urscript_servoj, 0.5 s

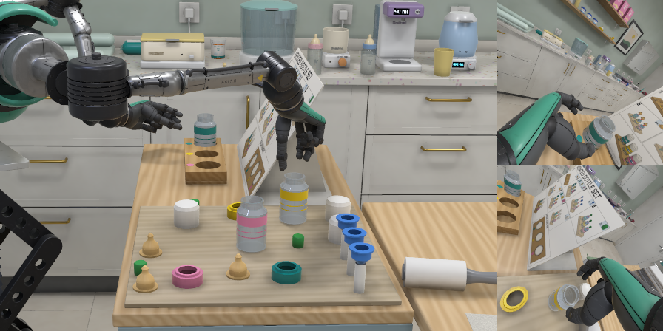R joints 100 93 -97 90 107 -57 -29, 460 -513 139, 0 0 -100, 94 35 0, 63, tips 15 8 124, 24 86 125, 7 86 125, -10 40 66, -22 39 60. L joints 108 4 -137 113 -156 92 38, 504 -5 89, 80 -48 -36, -51 -86 -1, 66, tips 15 -6 124, 24 -87 126, 6 -87 125, -10 -40 66, -22 -39 60. Torso joints 313. Base. Camera -542 -1703 642, 57 76 -32, 80 -59 2
servoj([1.7525, 1.6250, -1.6884, 1.5638, 1.8624, -0.9917, -0.5022]) # right
rq_move(87) # right
set_thumb([0.015, 0.008, 0.124]) # right
set_index([0.024, 0.086, 0.125]) # right
set_middle([0.007, 0.086, 0.125]) # right
set_ring([-0.010, 0.040, 0.066]) # right
set_little([-0.022, 0.039, 0.060]) # right
servoj([1.8896, 0.0676, -2.3927, 1.9782, -2.7171, 1.6090, 0.6666]) # left
rq_move(80) # left
set_thumb([0.015, -0.006, 0.124]) # left
set_index([0.024, -0.087, 0.126]) # left
set_middle([0.006, -0.087, 0.125]) # left
set_ring([-0.010, -0.040, 0.066]) # left
set_little([-0.022, -0.039, 0.060]) # left
set_torso([0.313])
set_base([0.000, 0.000, 0.0000])

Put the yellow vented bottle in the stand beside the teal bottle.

servoj([1.7321, 1.6212, -1.7025, 1.5561, 1.8714, -0.9571, -0.5191]) # right
set_index([0.023, 0.086, 0.125]) # right
set_little([-0.021, 0.039, 0.060]) # right
rq_move(79) # left
set_middle([0.006, -0.088, 0.125]) # left
set_little([-0.021, -0.039, 0.059]) # left
set_base([0.000, 0.000, -0.0003])
